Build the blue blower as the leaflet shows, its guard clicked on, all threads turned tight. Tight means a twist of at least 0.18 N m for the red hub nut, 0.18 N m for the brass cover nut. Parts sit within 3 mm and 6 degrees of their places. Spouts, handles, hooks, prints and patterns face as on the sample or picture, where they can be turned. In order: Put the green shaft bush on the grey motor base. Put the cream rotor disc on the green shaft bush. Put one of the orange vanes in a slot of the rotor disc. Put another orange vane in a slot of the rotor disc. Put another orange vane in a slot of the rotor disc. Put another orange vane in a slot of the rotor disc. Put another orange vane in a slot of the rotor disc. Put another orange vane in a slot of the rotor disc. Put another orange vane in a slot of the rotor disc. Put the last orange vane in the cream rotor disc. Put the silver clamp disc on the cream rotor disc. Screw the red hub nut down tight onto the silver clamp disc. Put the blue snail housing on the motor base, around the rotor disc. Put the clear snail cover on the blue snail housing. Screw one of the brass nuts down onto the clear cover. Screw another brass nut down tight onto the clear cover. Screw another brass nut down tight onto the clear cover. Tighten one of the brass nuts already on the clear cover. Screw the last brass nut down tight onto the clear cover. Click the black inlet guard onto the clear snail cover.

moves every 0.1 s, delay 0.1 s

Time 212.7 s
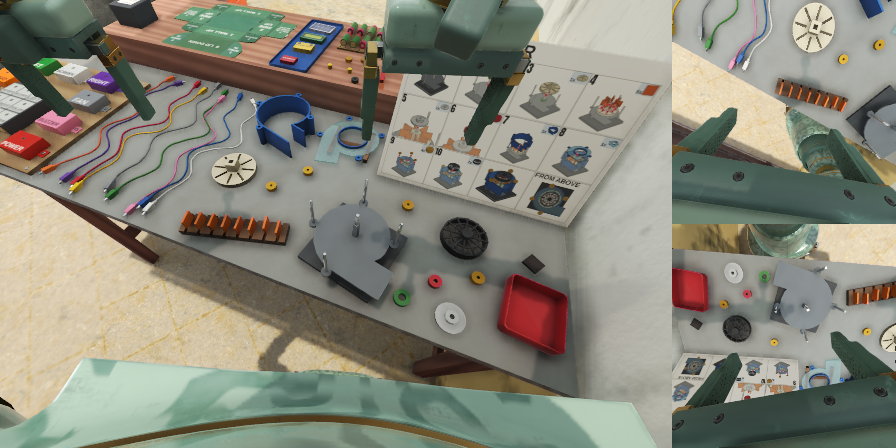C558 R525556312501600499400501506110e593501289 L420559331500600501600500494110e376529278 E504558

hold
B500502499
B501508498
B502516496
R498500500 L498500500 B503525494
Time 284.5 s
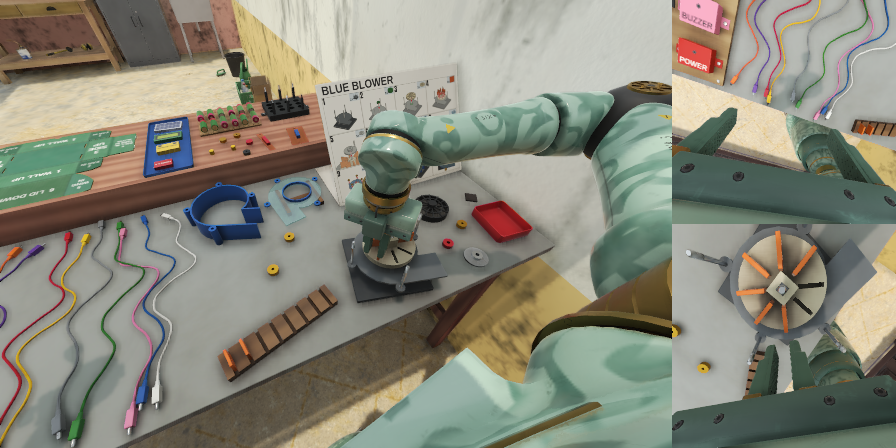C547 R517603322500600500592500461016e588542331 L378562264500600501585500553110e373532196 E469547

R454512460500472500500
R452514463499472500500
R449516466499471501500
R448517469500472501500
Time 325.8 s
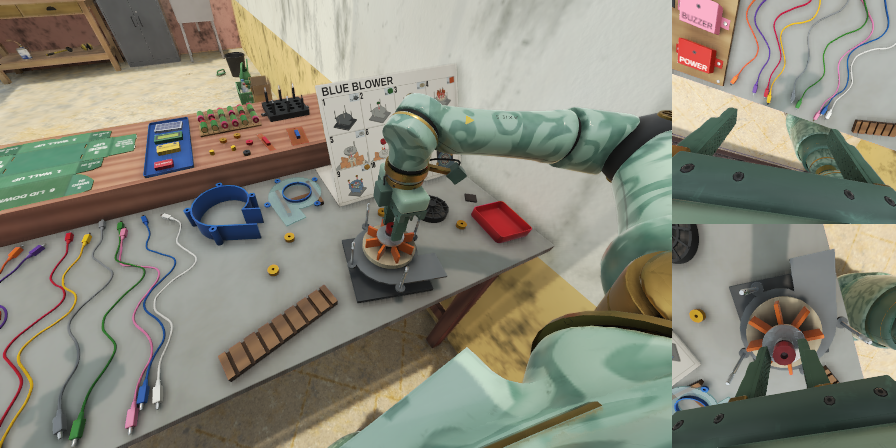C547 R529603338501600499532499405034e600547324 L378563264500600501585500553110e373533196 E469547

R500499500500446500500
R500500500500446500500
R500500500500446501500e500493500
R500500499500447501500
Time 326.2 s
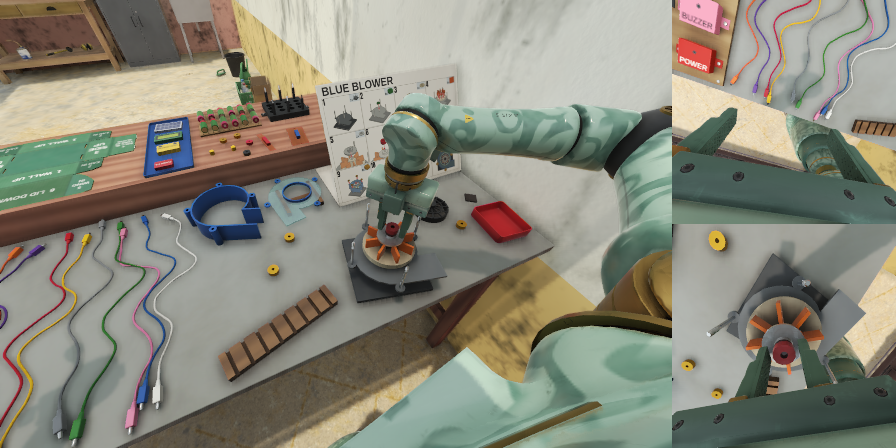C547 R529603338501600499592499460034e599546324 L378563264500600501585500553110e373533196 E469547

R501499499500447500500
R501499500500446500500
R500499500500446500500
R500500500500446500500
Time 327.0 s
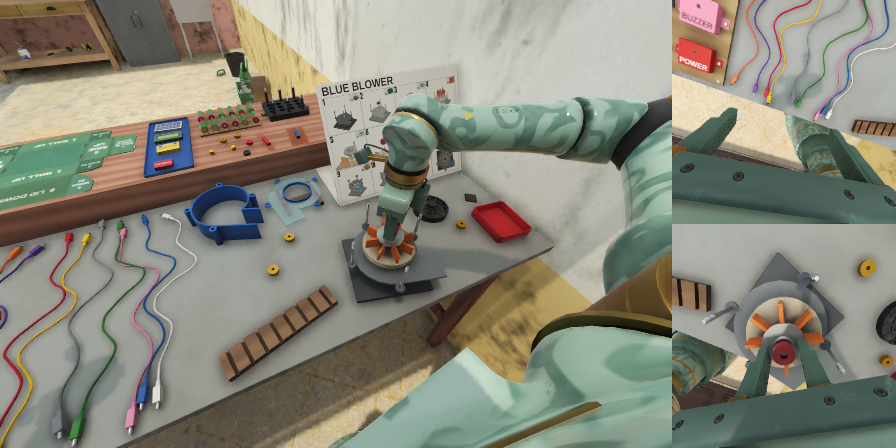C547 R529603338501600499534501594034e599543324 L378563264500600501585500553110e373533196 E469547

R500500500500446500500
R500499500500446500500
R501499499500446500500
R501500499500447500500
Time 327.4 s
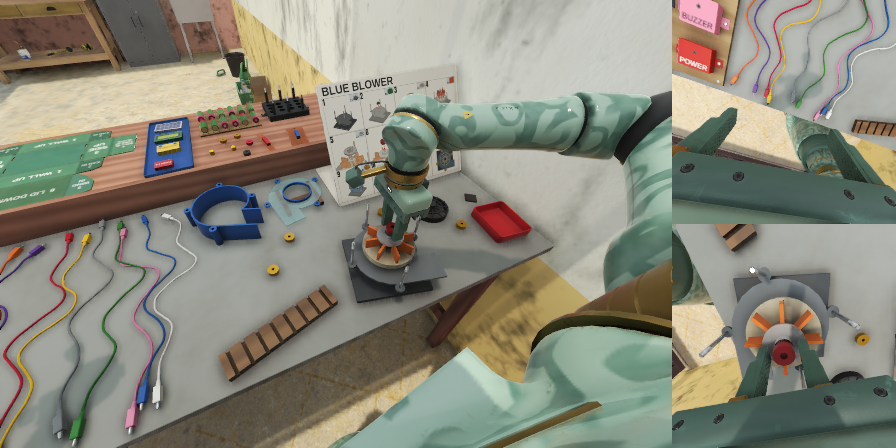C547 R529603338501600500455501589034e599541325 L378563264500600501585500553110e373533196 E469547

R500500500500446500500
R500499500500446500500
R500499500500448500500e500493500
R500500500500454500500
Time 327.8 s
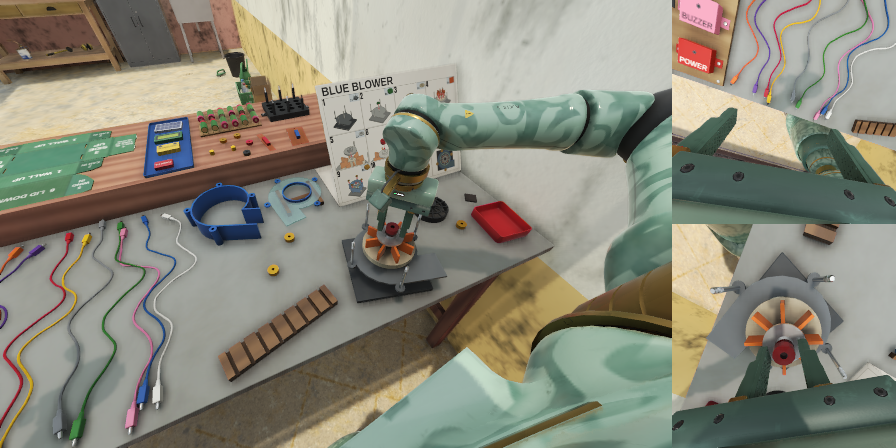C547 R529603338500600500404500528034e599540324 L378563264500600501585500553110e373533196 E469547

R500500500500463500500
R500500499500478500500
R500499499500491500466
hold
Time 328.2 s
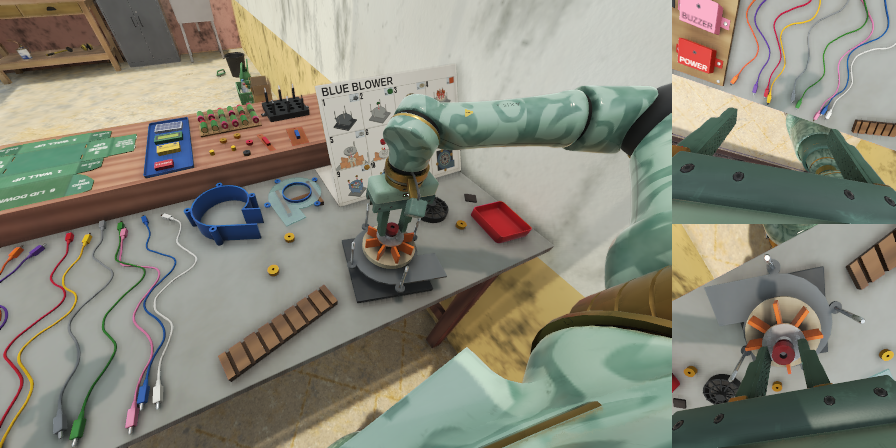C547 R528604338500600500403500474034e599539324 L378563264500600501585500553110e373533196 E469547

R500499500500503500500
R500500500500515500500
R500500500500529500500
R500500500500542500500
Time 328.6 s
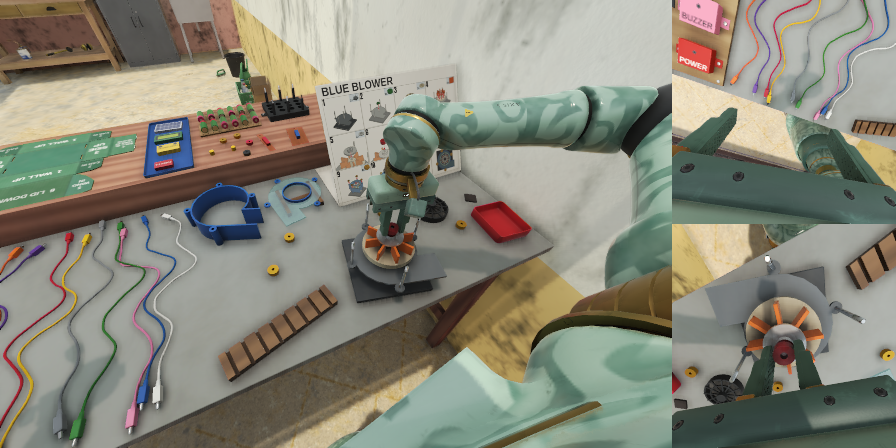C547 R529603338500600500402500481024e599539324 L378563264500600501585500553110e373533196 E469547

R500500500500550500500
R500500500500553500500
R500500500500554500500
R500500500500555500500
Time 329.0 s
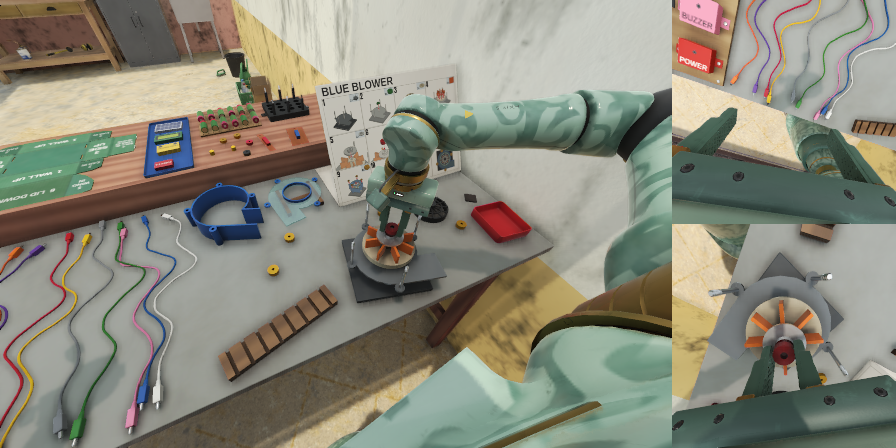C547 R529604338500600500413501550024e599540325 L378563264500600501585500553110e373533196 E469547

R500500500500554500500e501501500
R500500500500554500500
R500500500500554500500
R500500499500555500500
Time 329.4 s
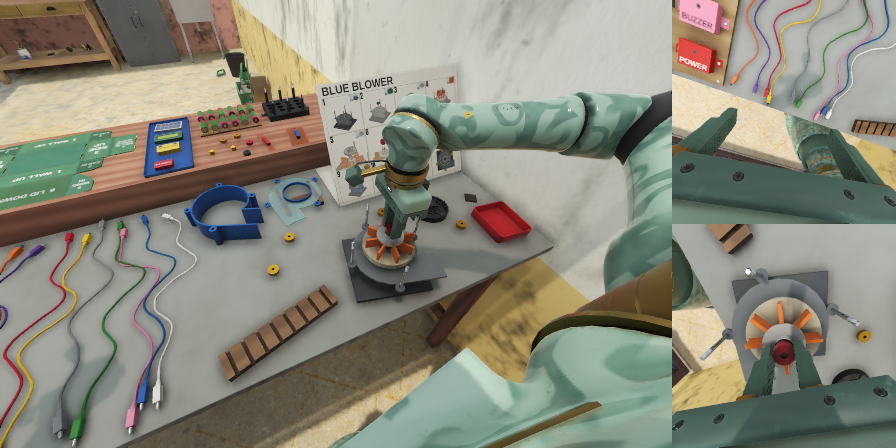C547 R529603338501600500478501598024e599541325 L378563264500600501585500553110e373533196 E469547

R500500499500555500500
R500500499500554501500
R500500499500554501500
R500500499500555500500e500500500
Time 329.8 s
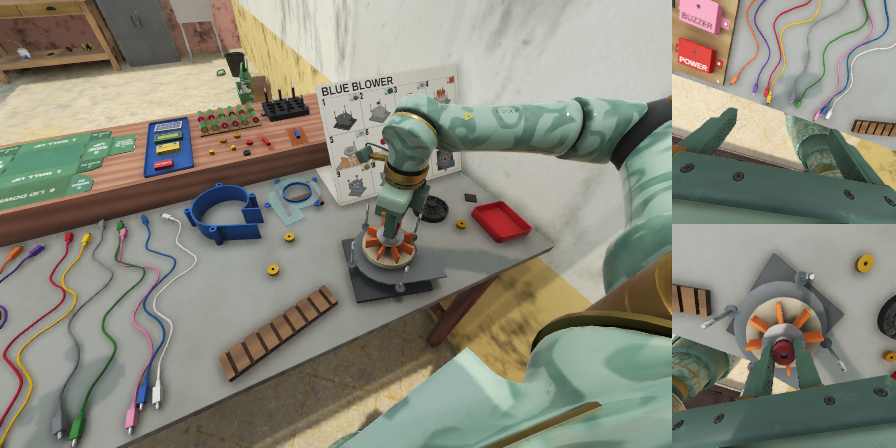C547 R528603338500600499557500582024e599543324 L378563264500600501585500553110e373533196 E469547

R500500499500555500500
R500500499500554500500
R500500499500555500500
R500500499500555500500
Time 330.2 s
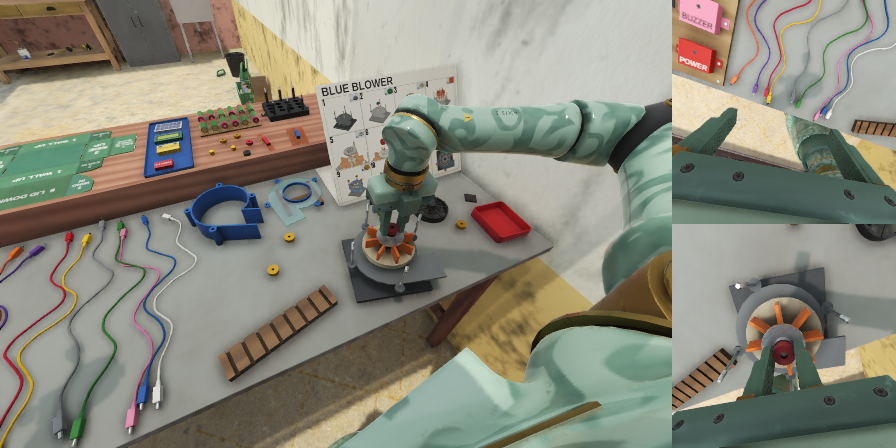C547 R528604338501600499599499514024e599544324 L378563264500600501585500553110e373533196 E469547

R500500499500554500500
R500500499500554500500
R500500499500554500500
R500500499500555500500
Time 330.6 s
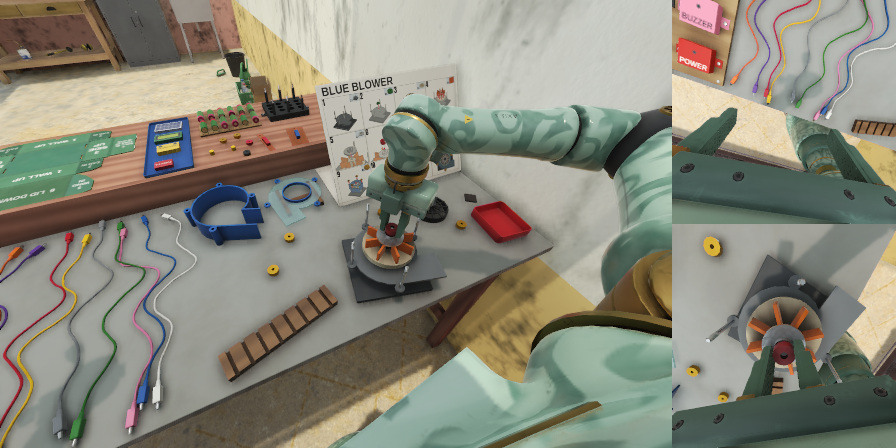C547 R529604338501600499577499436024e599547324 L378563264500600501585500553110e373533196 E469547

R500500499501554500500e500501500
R500500499501554500500
R500500499500553500500
R500500499500546500500
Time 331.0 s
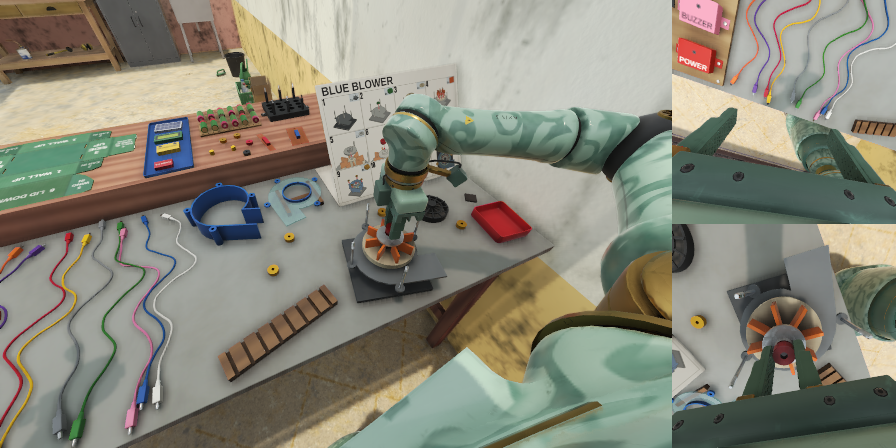C547 R529604338500600499505499400024e600548324 L378563264500600501585500553110e373533196 E469547

R500500499501537500500
R500500500500522500500
R500500500500507500500
hold
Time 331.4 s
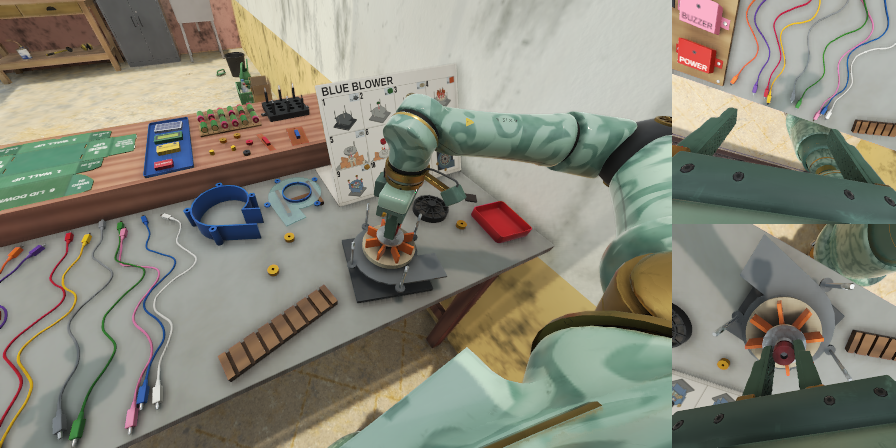C547 R529604338500600499453499412024e600549324 L378563264500600501585500553110e373533196 E469547

hold
R500500500500498500510
R500500500500495500500
R500500499500483500500
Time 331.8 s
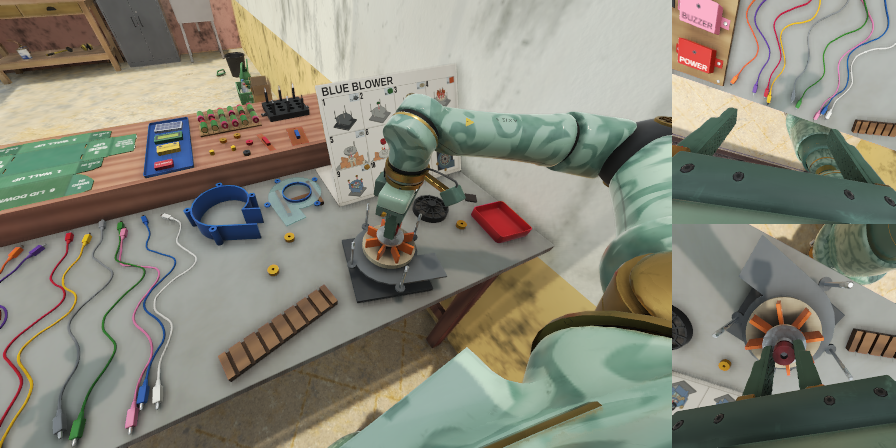C547 R529604338500600499453499412032e600549324 L378563264500600501585500553110e373533196 E469547

R500499499500470500500
R500499500500458500500
R500500500500450500500
R500500500500447500500e500492501
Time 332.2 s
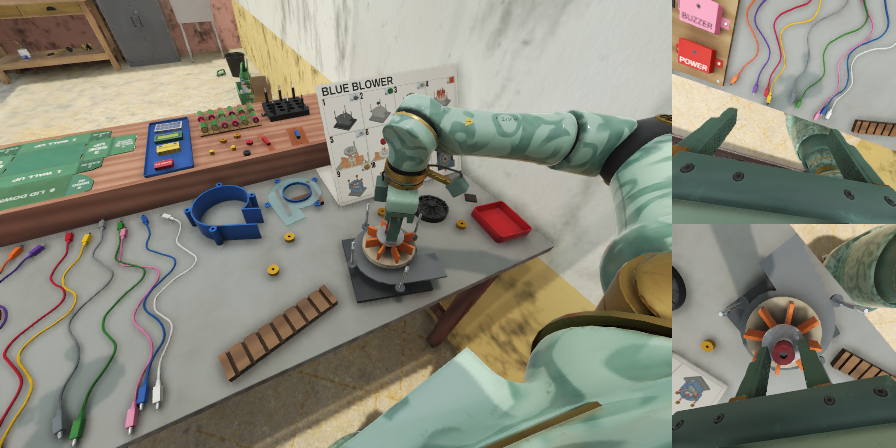C547 R529604338500600499493499400034e599549324 L378563264500600501585500553110e373533196 E469547

R500499499500446500500
R500499499500446500500
R501500500500446500500
R501500500500446501500
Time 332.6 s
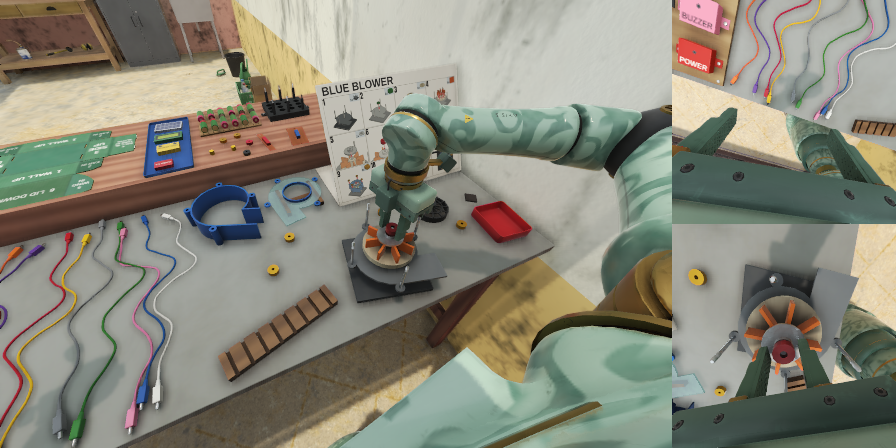C547 R528603338501600499568499426034e599546324 L378563264500600501585500553110e373533196 E469547

R500499500500446501500
R500499499500446500500
R500499500501446500500
R500500500500446500500
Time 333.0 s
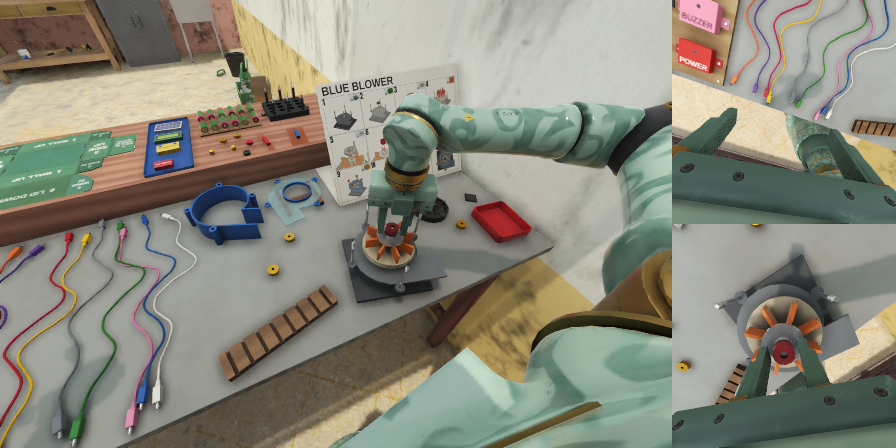C547 R529603338500600499600500499034e599545324 L378563264500600501585500553110e373533196 E469547

R501500499500446500500
R500499500500446500500e501495500
R500499500500446500500
R500499500500447500500
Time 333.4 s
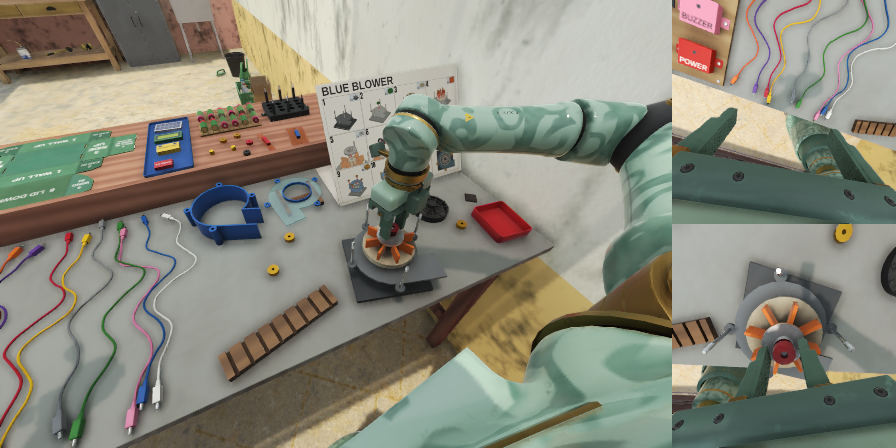C547 R529604338501600499569500573034e599544324 L378563264500600501585500553110e373533196 E469547

R500500499500446500500
R500500499500446500500
R500499500500446500500e501494500
R501499500500446500500
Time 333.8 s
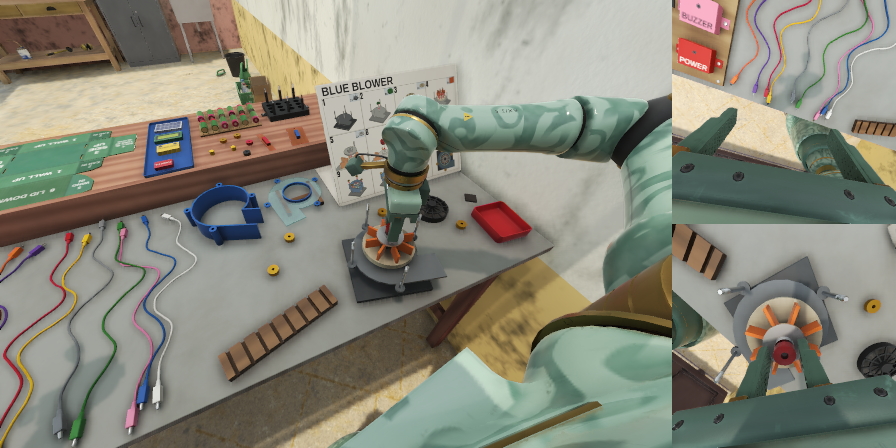C547 R528604338501600499495501600034e599542324 L378563264500600501585500553110e373533196 E469547

R501500500500446500500
R500500499499446500500
R500499500500446500500
R500499500500446500500
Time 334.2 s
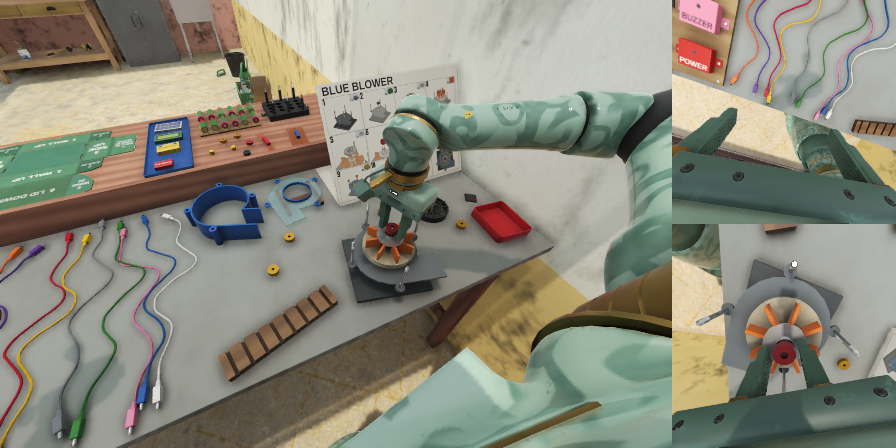C547 R529604338501600499423501564034e599540324 L378563264500600501585500553110e373533196 E469547

R500500500500447500500
R500500500500454500500e498494501
R500499499500463500500
R500499499500477500500
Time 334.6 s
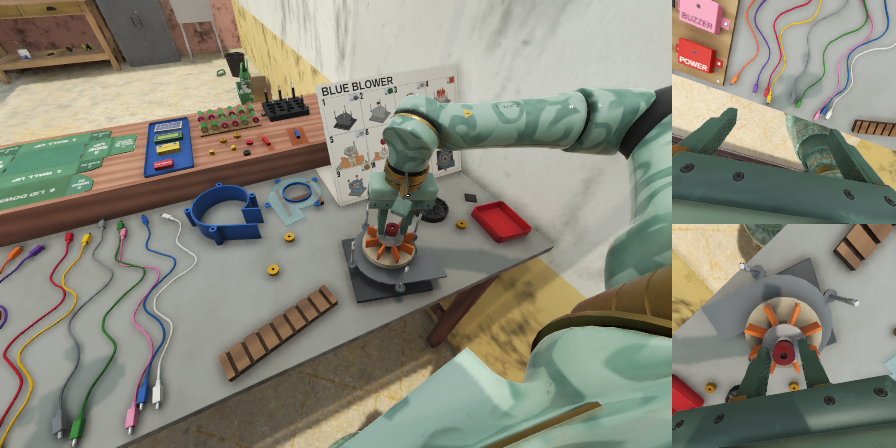C547 R529604338500600500400500493034e599539324 L378563264500600501585500553110e373533196 E469547

R501500500500491500466
R501500500
R500500500500504500500
R500500500500516500500
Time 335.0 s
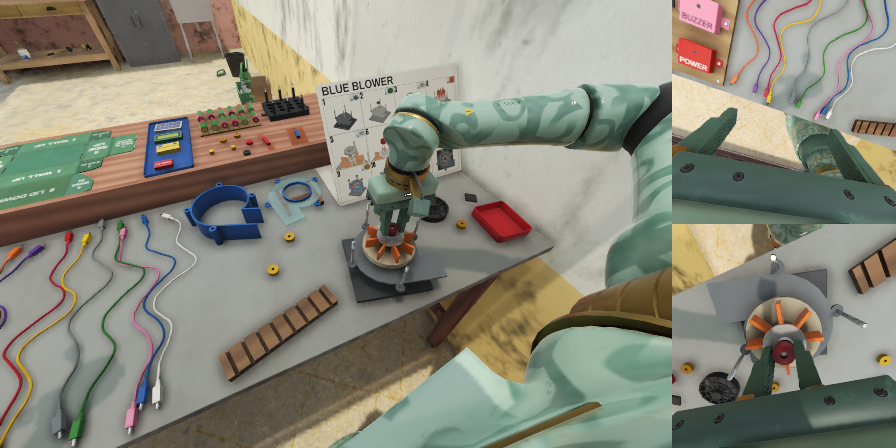C547 R529603338500600499404500472024e599538324 L378563264500600501585500553110e373533196 E469547

R500500500500529500500
R500500500500541500500
R500500500500550500500
R500500500500553500500
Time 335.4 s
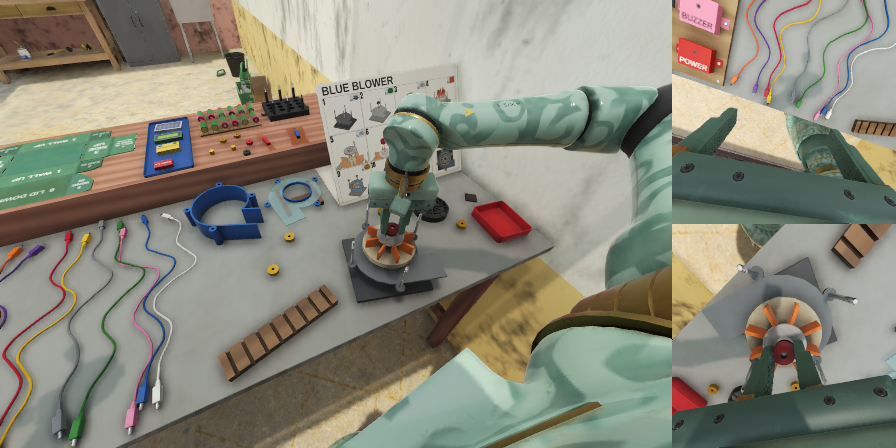C547 R529603338500600499401501512024e599539324 L378563264500600501585500553110e373533196 E469547

R500500500500554500500
R500500500500555500500
R500500499500554500500
R500500499500554500500e500500500
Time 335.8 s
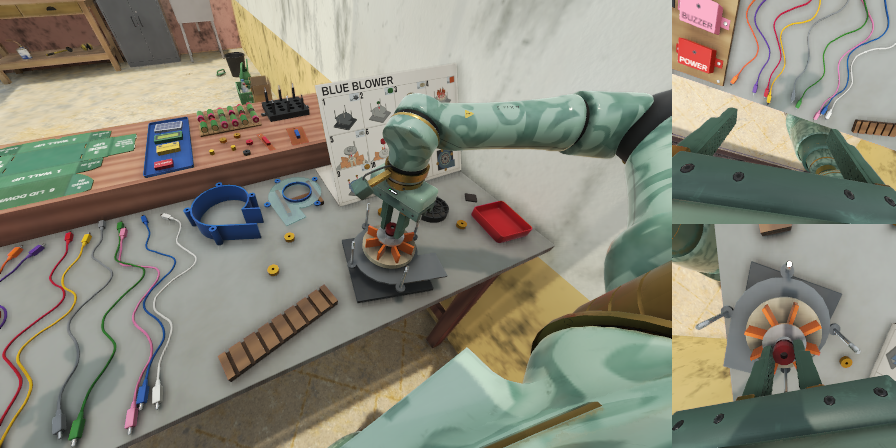C547 R529603338500600499441501581024e599541324 L378563264500600501585500553110e373533196 E469547

R500500499500555500500
R500500499500554500500
R500500499500554500500
R500500499500554500500
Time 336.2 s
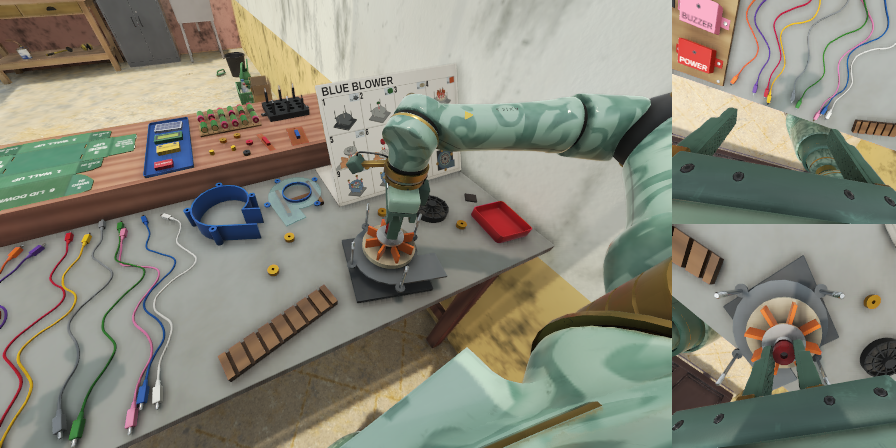C547 R528604338500600499520501598024e599542324 L378563264500600501585500553110e373533196 E469547

R500500499500555500500
R500500499500555500500
R500500499500555500500
R500500499500554500500
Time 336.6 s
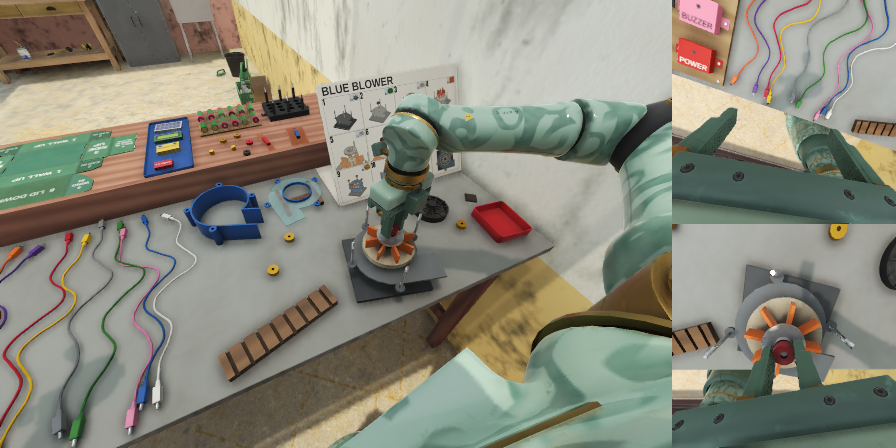C547 R528604338500600499585500552024e599544324 L378563264500600501585500553110e373533196 E469547

R500500499500554500500e500501500
R500500499500555500500
R500500499500555500500
R500500499500555500500
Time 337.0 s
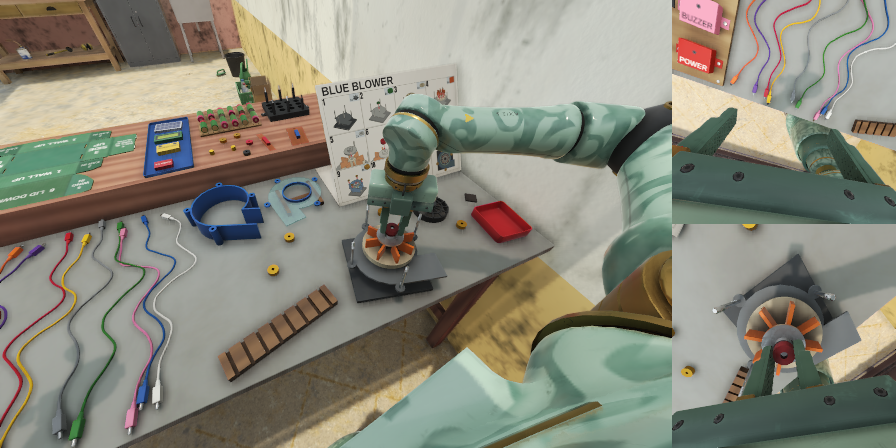C547 R529604338500600499596500473024e600545324 L378563264500600501585500553110e373533196 E469547

R500500499500555500500
R500500499500555500500
R500500499500554500500
R500500499500554500500e500501500
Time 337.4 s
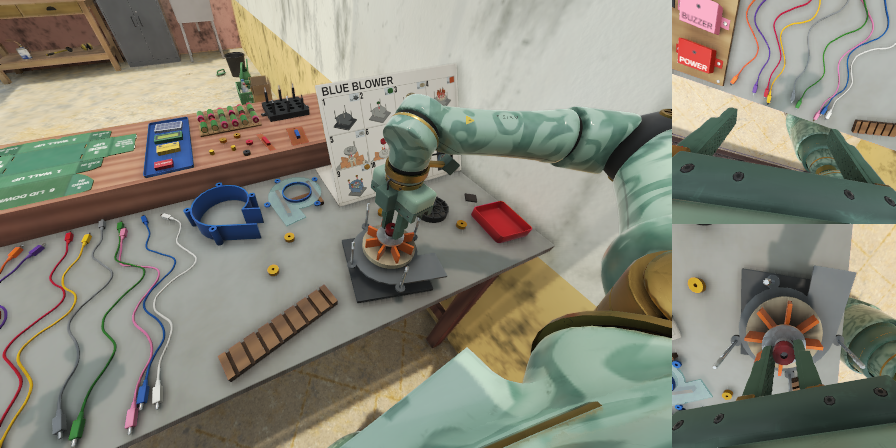C547 R529604338500600499544499410024e600547324 L378563264500600501585500553110e373533196 E469547

R500500499500553500500
R500500499500546500500
R500500499500537500500
R500500499500521500500
